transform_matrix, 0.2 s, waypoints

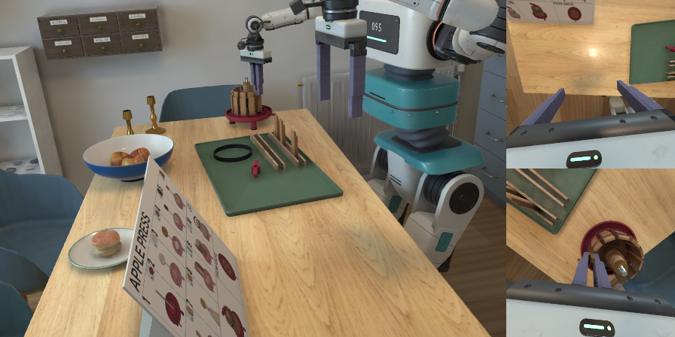R 299 -623 148, 0 -1 -100, 44 -90 0, 12. L 420 320 356, 0 0 -100, 0 -100 0, 128. Base. Camera 863 1198 640, -25 -88 -40, -95 30 -6
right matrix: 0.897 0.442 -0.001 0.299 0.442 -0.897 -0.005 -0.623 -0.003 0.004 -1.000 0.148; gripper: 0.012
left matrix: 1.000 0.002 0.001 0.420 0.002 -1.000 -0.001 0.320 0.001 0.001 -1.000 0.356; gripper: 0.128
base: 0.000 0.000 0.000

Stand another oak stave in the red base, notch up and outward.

right matrix: 0.897 0.441 -0.002 0.299 0.441 -0.897 -0.005 -0.624 -0.003 0.003 -1.000 0.148; gripper: 0.000
